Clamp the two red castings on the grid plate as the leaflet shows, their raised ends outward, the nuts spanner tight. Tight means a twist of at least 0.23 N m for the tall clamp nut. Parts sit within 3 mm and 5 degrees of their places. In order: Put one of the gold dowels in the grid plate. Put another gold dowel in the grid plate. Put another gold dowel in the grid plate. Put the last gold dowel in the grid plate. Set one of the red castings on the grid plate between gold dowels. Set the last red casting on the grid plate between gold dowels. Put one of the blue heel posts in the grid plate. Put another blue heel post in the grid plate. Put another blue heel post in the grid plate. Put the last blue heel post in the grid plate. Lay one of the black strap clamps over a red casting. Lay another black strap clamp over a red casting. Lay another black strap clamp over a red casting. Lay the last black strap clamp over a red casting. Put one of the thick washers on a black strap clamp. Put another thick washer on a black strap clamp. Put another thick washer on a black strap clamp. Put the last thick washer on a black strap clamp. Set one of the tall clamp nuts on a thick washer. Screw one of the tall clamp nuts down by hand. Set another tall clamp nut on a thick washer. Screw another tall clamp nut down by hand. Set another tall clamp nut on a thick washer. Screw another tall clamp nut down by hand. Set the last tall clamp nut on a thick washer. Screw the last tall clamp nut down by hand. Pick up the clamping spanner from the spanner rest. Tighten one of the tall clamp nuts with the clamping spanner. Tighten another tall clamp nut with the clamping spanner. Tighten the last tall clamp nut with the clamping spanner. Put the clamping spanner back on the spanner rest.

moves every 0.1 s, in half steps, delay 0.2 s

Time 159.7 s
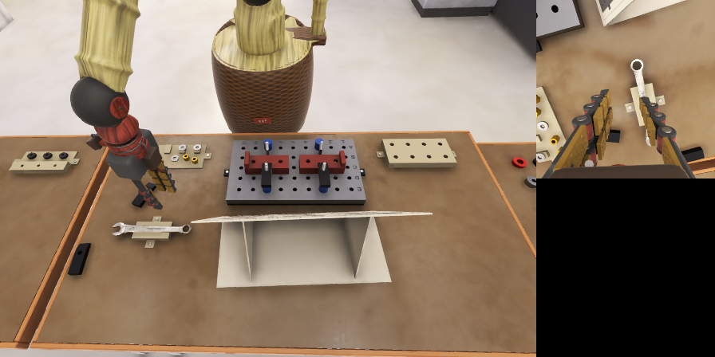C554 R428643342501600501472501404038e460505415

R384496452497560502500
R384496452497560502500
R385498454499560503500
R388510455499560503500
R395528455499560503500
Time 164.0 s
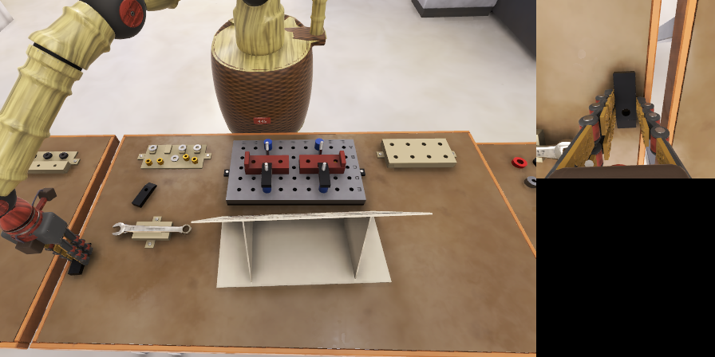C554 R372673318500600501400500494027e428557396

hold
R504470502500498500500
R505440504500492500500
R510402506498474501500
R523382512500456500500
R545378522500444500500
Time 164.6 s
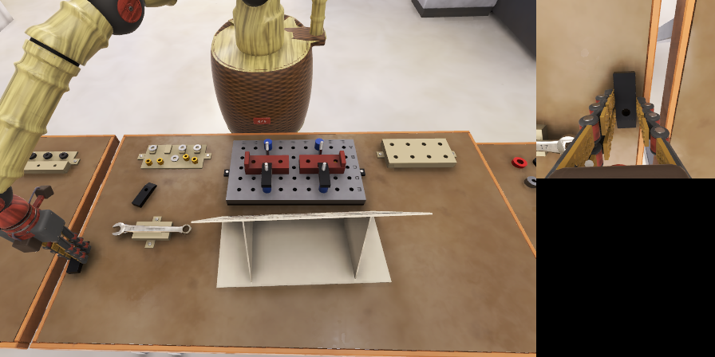C554 R372669318500600501400500492027e428553396

R568392532502442499500
R594428545502442499500
R612460553502442499500
R621486556502440499500
R621492556502440499500
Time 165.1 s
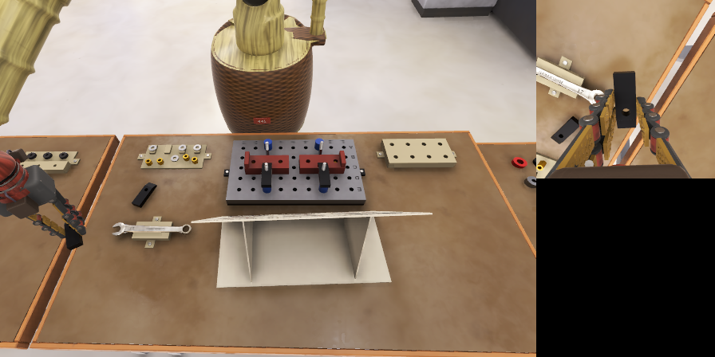C554 R385643324499600500414499449027e438526404

R621494556502442496500
R622494558502442496500
R620494559502442499500
R622494558502440499500
R621494556501440497500
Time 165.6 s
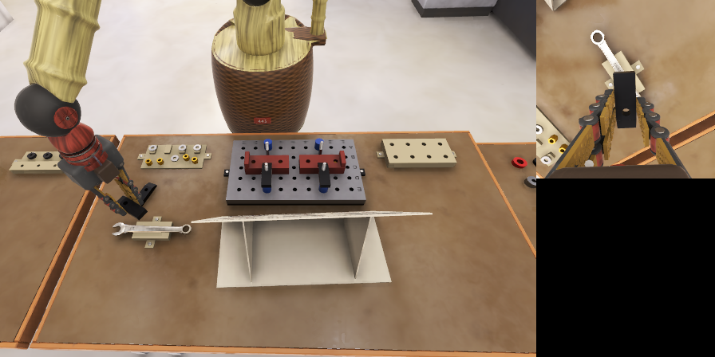C554 R415642338500600500451500413027e454508414

R621494556501442497500
R621494556502442499500
R621494556502442499500
R621494556501442497500
R620496559501442497500
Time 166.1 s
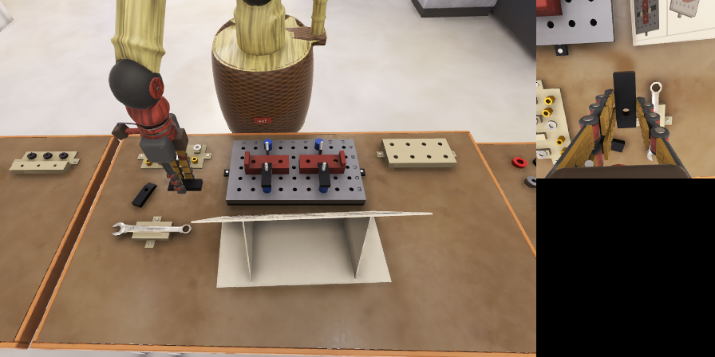C554 R446641353499600500502500400027e470496424

R619494557501442497500
R619496557502442499500
R620496555503442498500
R620496555502442496500
R618494556502442496500
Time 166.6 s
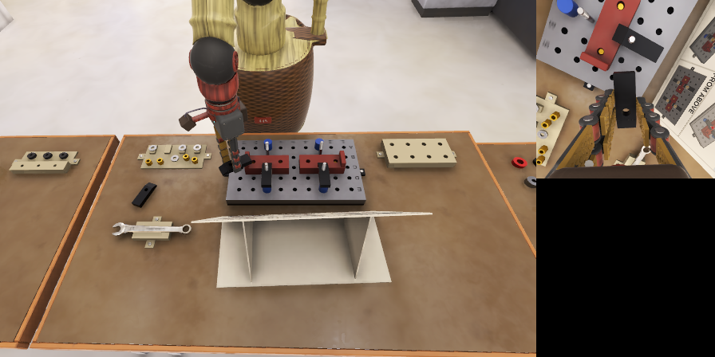C554 R476641368499600500551500414027e485490434

R617494557501442497500
R618494556501440497500
R617496557501442497500
R613496554502444496500
R605498549501448495500
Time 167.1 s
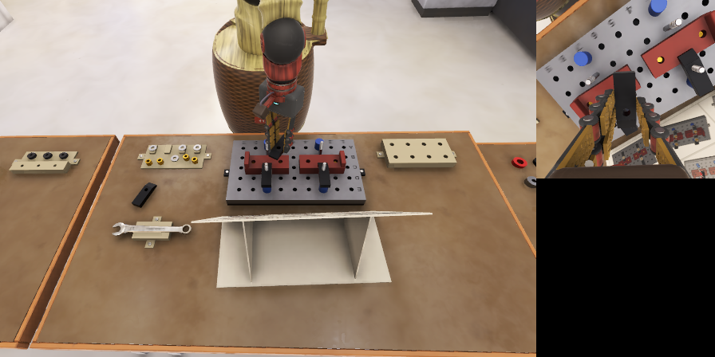C554 R507641382498600500587502451027e497486444

R590504542501454495500
R571512535501464497500
R545520522501478497500
R525522511
R507514505501498497500
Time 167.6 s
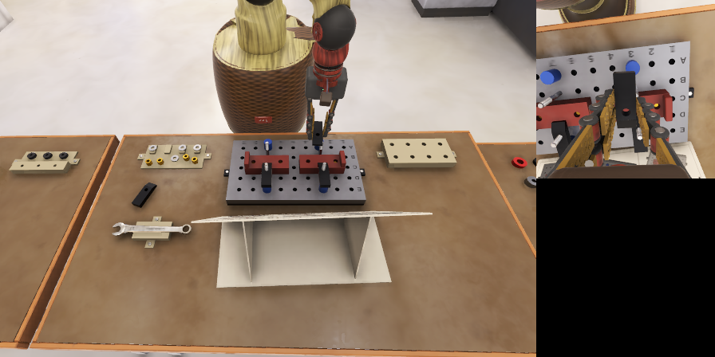C554 R532642394499600500600501493027e507486448

hold
hold
hold
hold
hold
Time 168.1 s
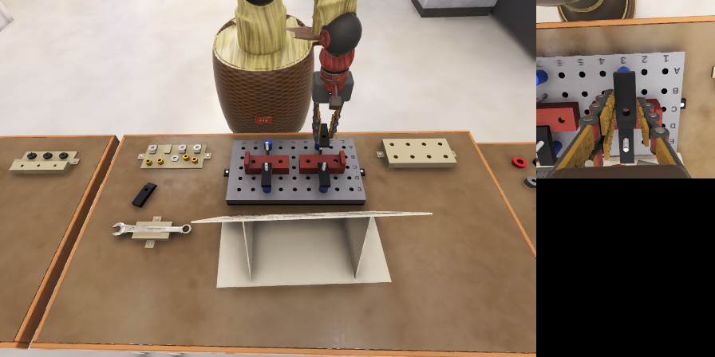C554 R535646395500600500600500497027e509488446

R497496499
R495496499
hold
R497496502
hold
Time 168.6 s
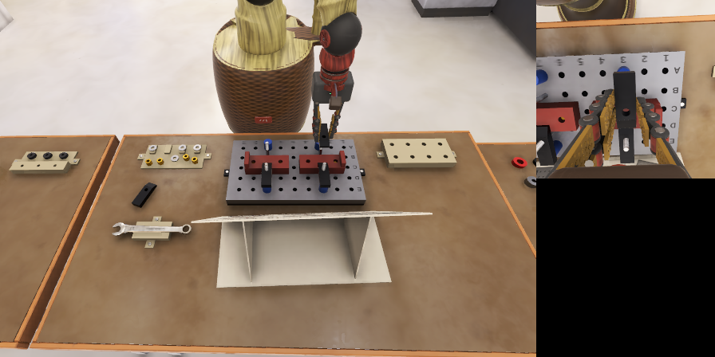C554 R535646395500600500600500497027e509488446

hold
R497498502
R497502502
R497506502
R497508502
R497508502
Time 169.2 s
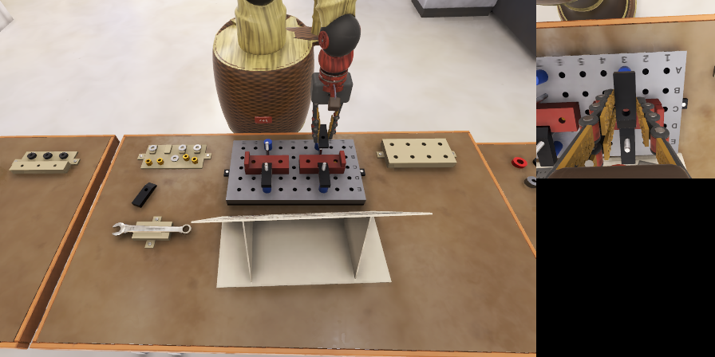C554 R535647395500600500600500497027e509488445

R498506504
R498506504
R499506503
R498506501
R498506501
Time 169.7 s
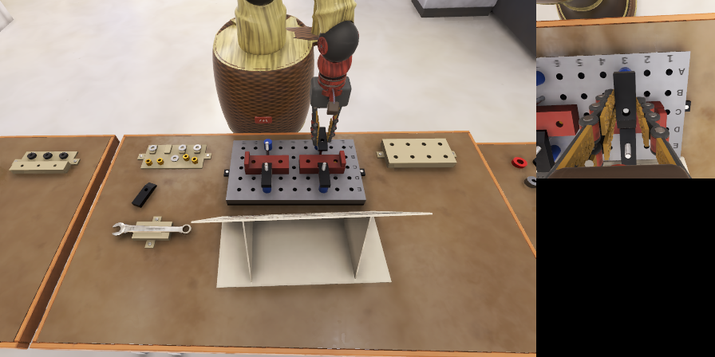C554 R534650395500600500600500497027e510489443

R497506502
R498506504
R499506503
R499506503
R498506501
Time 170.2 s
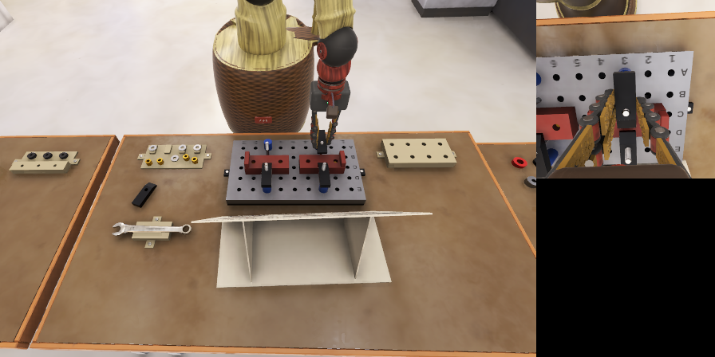C554 R534653395500600500600500497027e511491441

R497506502
R497508502
R498508504
R499506503
R499506503
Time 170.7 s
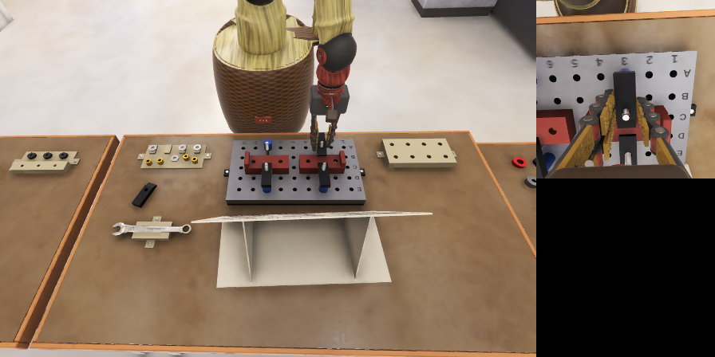C554 R534655395500600500600500497027e512493439

R498506501
R498504501
hold
hold
R498496501
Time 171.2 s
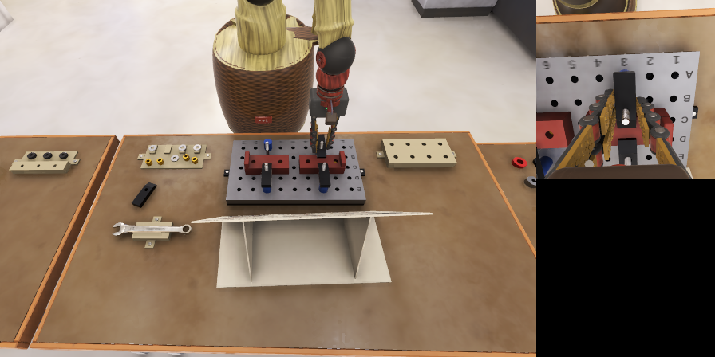C554 R534657395500600500600500497027e513494438

hold
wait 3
R499498503500500500511
hold
hold
hold
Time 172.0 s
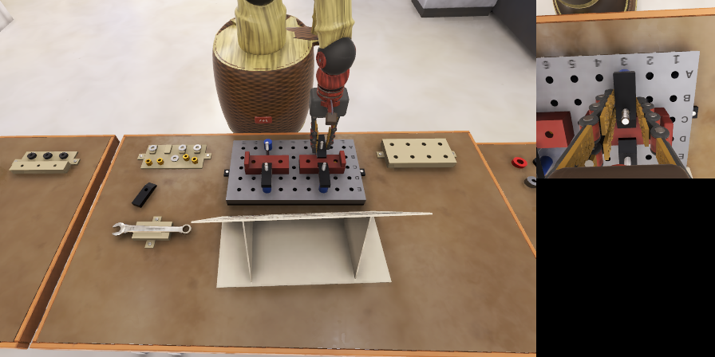C554 R535657395500600500600500497027e513494438

hold
R497496502
R497488502
R497468502
R487448501500510500500
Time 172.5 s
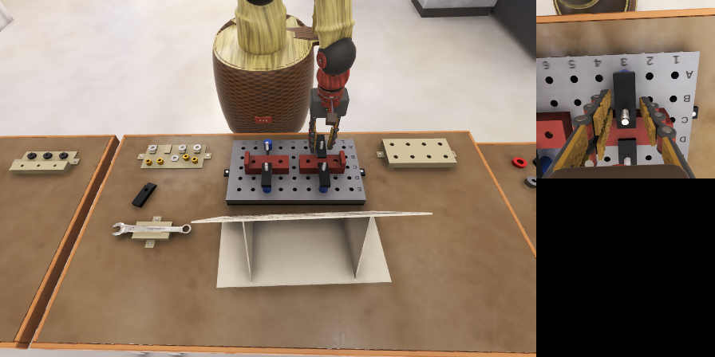C554 R534657395500600500600500497038e513494438

R460432495500532500500
R429436490500558500500
R401456482500576500500
R381480479502586499500
R375494476501590502500
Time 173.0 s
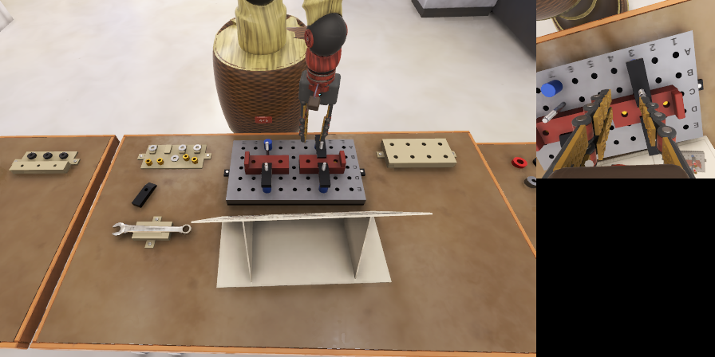C554 R525644393500600500595500470038e505487446

R376498478501592502500
R377498480502592503500
R375496481500592504500
R374498479500590504500
R374500479499590503500
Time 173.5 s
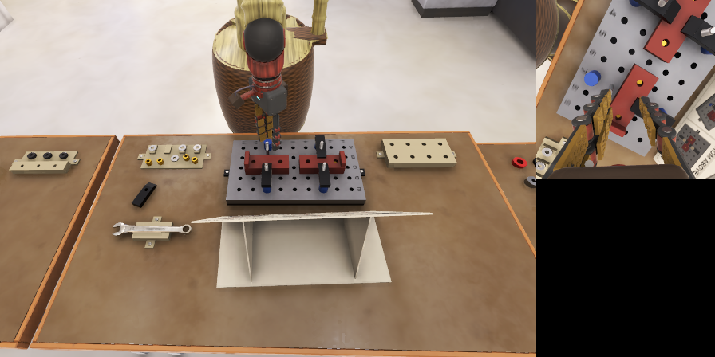C554 R494643387502600501545500411038e493486445

R374500479499590503500
R374498479500592504500
R374498479502592503500
R376498478500592504500
R376498478499590503500
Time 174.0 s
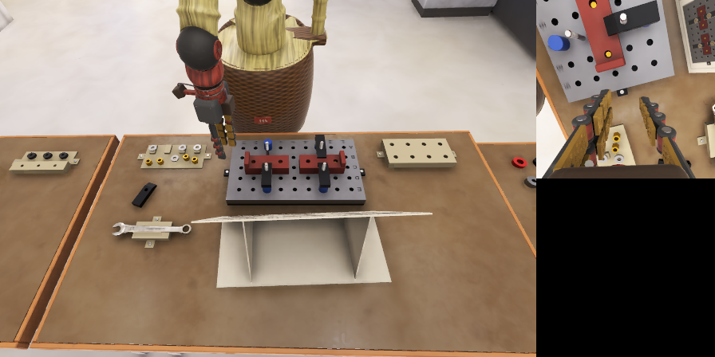C554 R463643380501600500467501406038e480488441

R376498478499590503500
R374498479501592502500
R376500478502592503500
R377504477500590504500
R386516479500588504500
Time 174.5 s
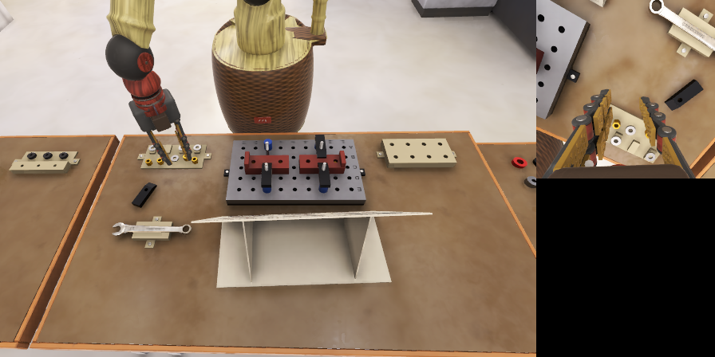C554 R431643374502600500409502458038e465492435

R399536483499584503500
R423556487499576503500
R451566492499566503500
R477560497499550503500
R494548501499528503500
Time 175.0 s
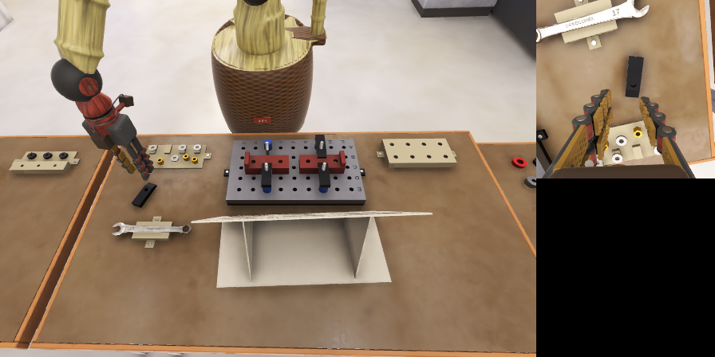C554 R406652369501600501404501529038e449503427

R501532502
hold
R501502502
hold
hold
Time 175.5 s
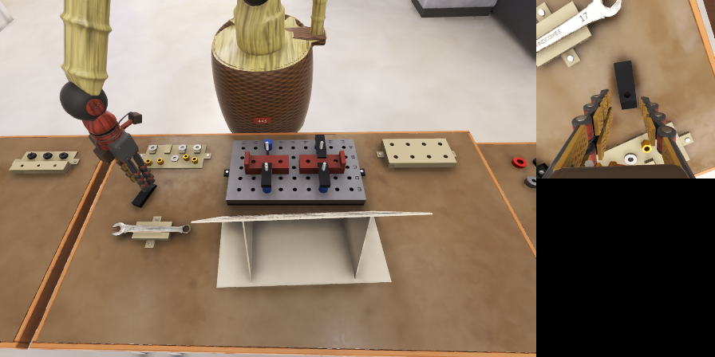C554 R404661368500600501411500546038e444510422

hold
hold
R505496501
hold
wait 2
R512496509500522500500
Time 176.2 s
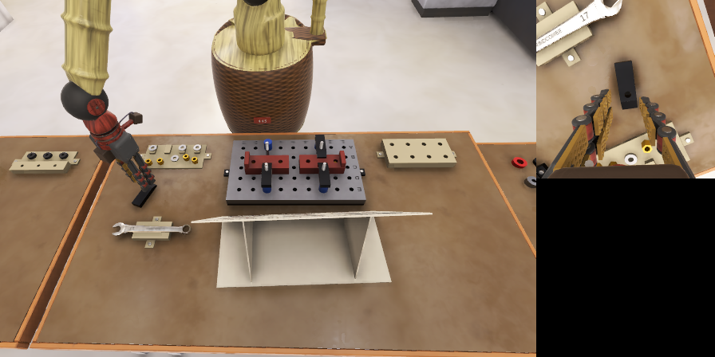C554 R404661368500600501411500545038e444510422

R522496517500548500500
R526496520498572501500
R524498516498588501500
R520498514500596500500
R517498513500598500500
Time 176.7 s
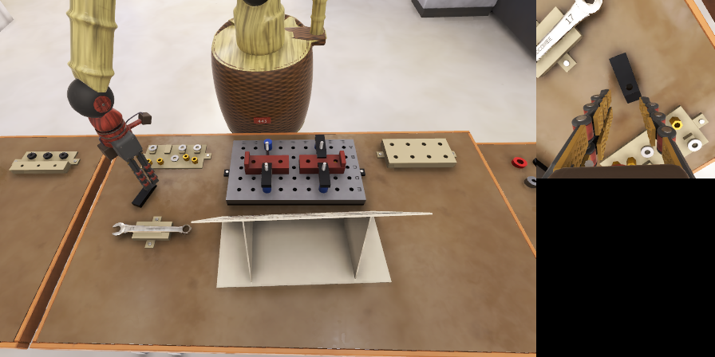C554 R407661371500600500428500569038e446508424

R516496511500598500500
R512496509500598500500
R501496502498598501500
R491498493498600501500
R484498489500600500500
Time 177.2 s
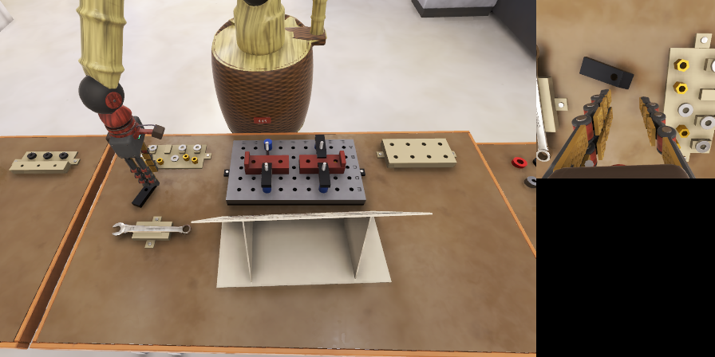C554 R411661373500600501506499600038e448507425

R484498489499598498500
R485500490498598501500
R485498490498598501500
R487498489498598501500
R487502489500598500500
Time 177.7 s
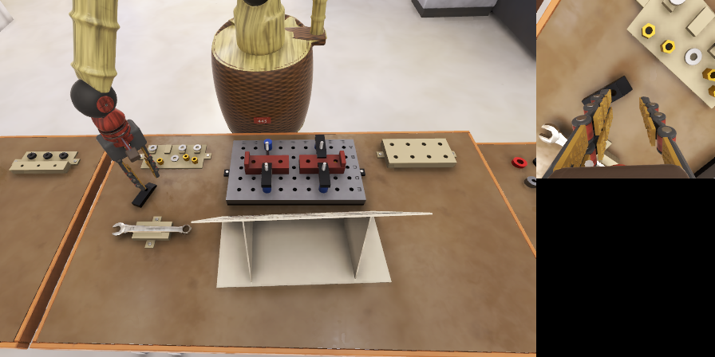C554 R407662371500600501581499559038e446509423

R487506489500598500500
R487508489498592501500
R490516494499564503500
R494520497499532503500
R499514498
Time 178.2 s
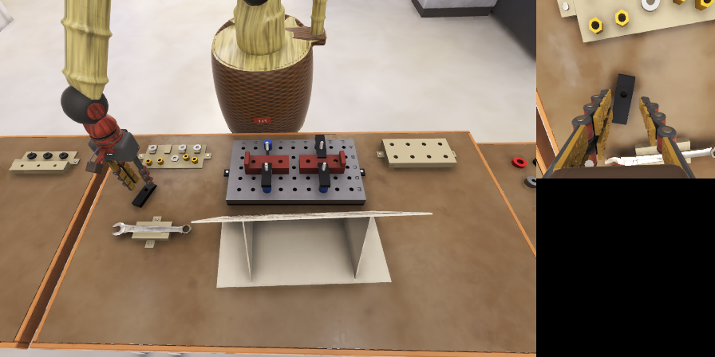C554 R403663367501600501597500477038e443512421

hold
hold
hold
R502496503
R502500503
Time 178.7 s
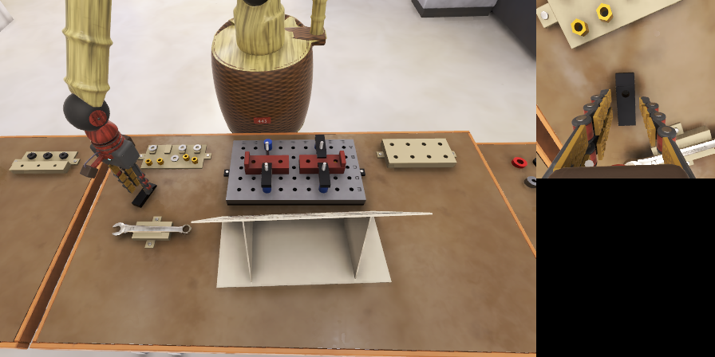C554 R402667367500600500593501464038e442514420

R501510502
R503524501
R503526501
R503520501500500500500
R501508502
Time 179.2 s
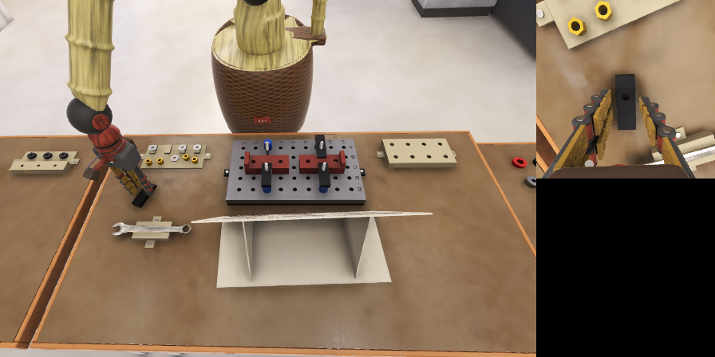C554 R402670367500600501593500464038e441516418

hold
hold
R504496502
R504496502500500500483
hold
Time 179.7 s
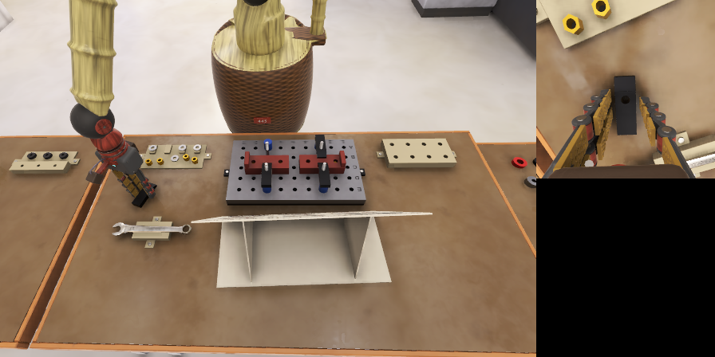C554 R402673367500600501593500464038e441518417

R501496502
hold
hold
hold
hold
hold
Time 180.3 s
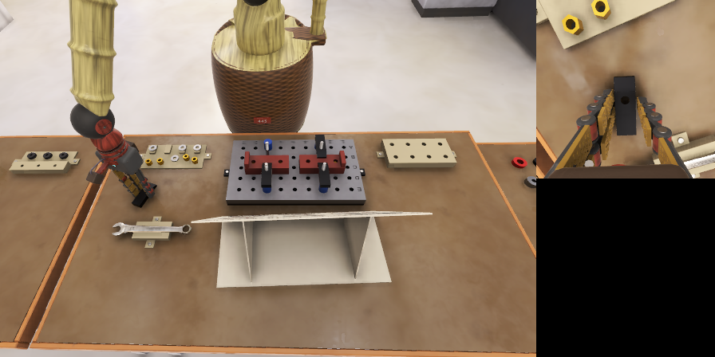C554 R402673367500600501593500464028e441518417

R501496502500500500492
hold
hold
hold
hold
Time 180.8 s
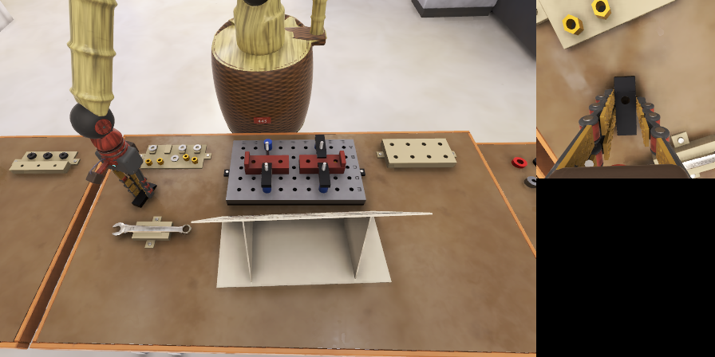C554 R402673367500600501593500464027e440518417

hold
R504472502500496500500
R504446502500486500500
R508412502498456501500
R518396508500424500500
R536390514500406500500
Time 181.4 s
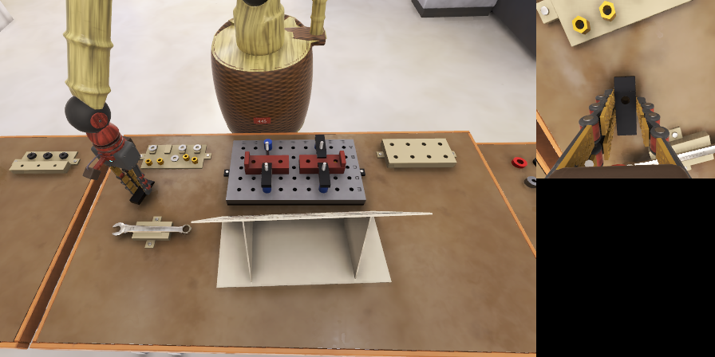C554 R402666367500600500596500471027e442515419

R553400520502400499500
R575424525502398499500
R594450530503398498500
R608474534503398498500
R611488535502398499500
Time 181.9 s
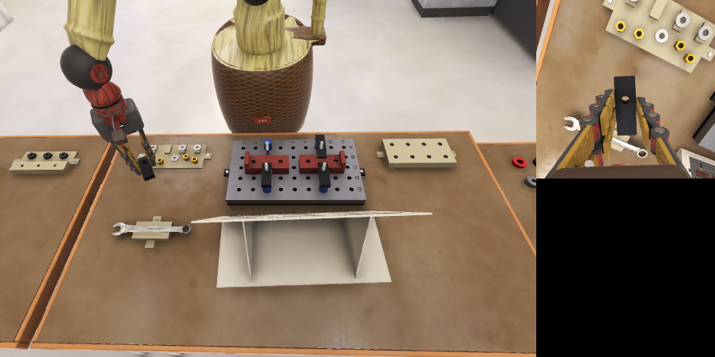C554 R412645370499600500590501544027e454498431

R612494536501398497500
R612496536501398497500
R612494536501398497500
R613494538502398499500
R613494538501398497500
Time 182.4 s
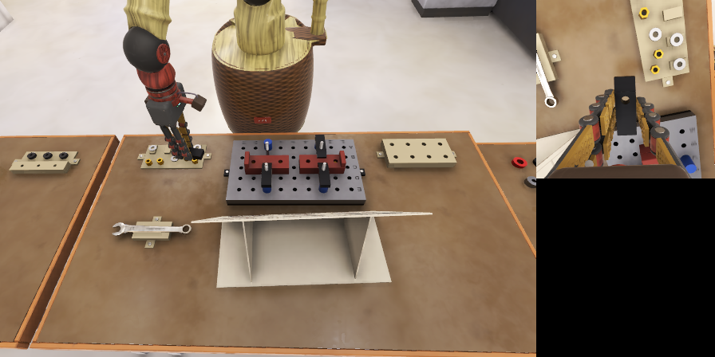C554 R443641380499600500512500599027e469490439

R612494536501398497500
R609494536501398497500
R609496536501398497500
R607498537502402496500
R602500535502406496500
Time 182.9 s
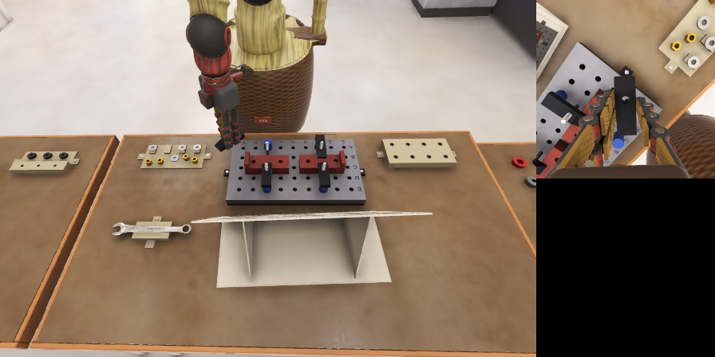C554 R471641389499600500429499571027e482485447

R586506528501418497500
R569512522501434497500
R544518516501460497500
R523520507501482497500
R507514505
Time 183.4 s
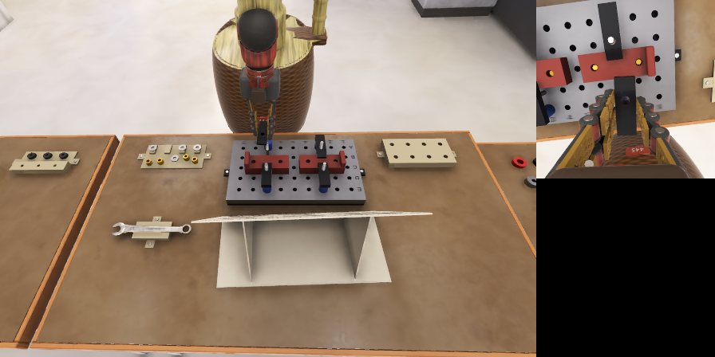C554 R493643396499600500400499507027e491484452

R499504503
hold
hold
hold
hold
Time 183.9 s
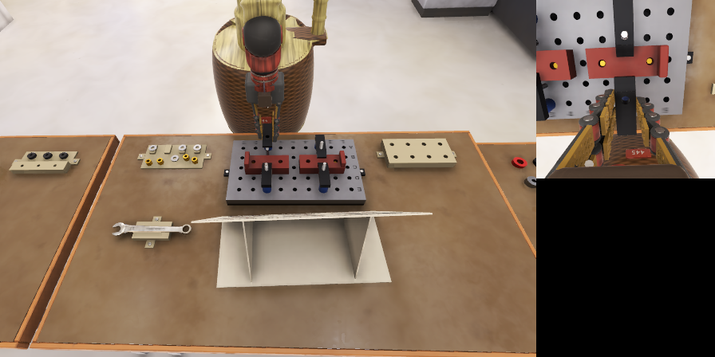C554 R495646397500600501400500503027e492485449

hold
R496496500
hold
R497496502
hold
hold
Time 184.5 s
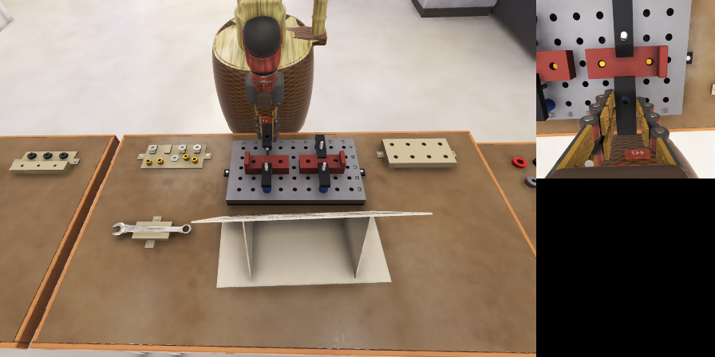C554 R495646396500600501400500503027e492485449

R497498502
R496502500499500498500
R496504498
R497504499501500497500
R498502501
R498504504
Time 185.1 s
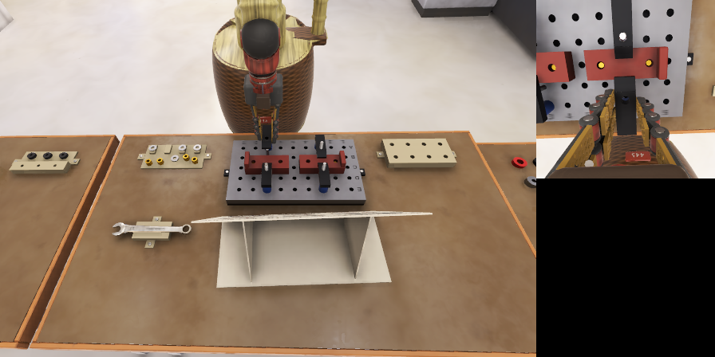C554 R494647396501600500400501503027e492486448

R499504503
R499506503
R498508501
R497508502
R497506502
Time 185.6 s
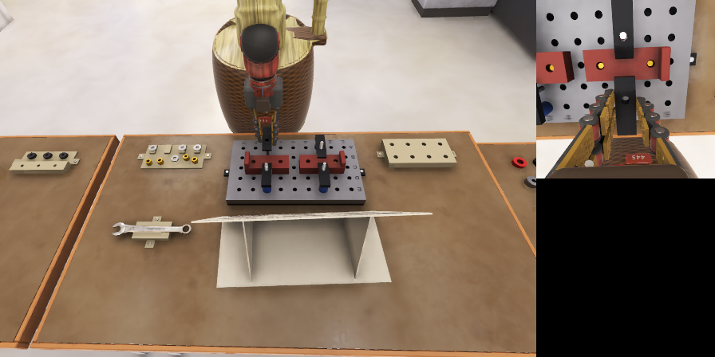C554 R494649396501600501400501503027e492487446

R499506503
R499506503
R498506501
R498506501
R498508501
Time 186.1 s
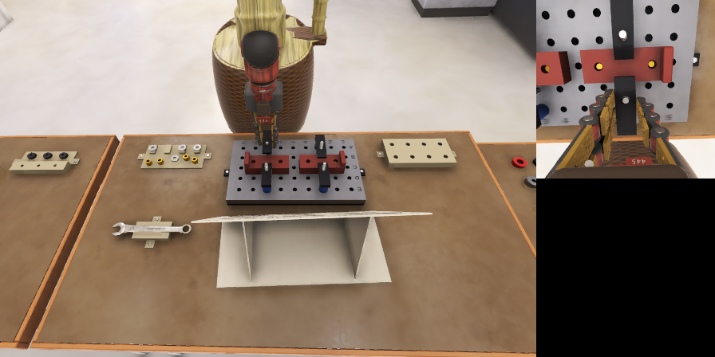C554 R494652396501600501400501503027e492489443

R499508503
R498508504
R498506504
R498506504
R498506501
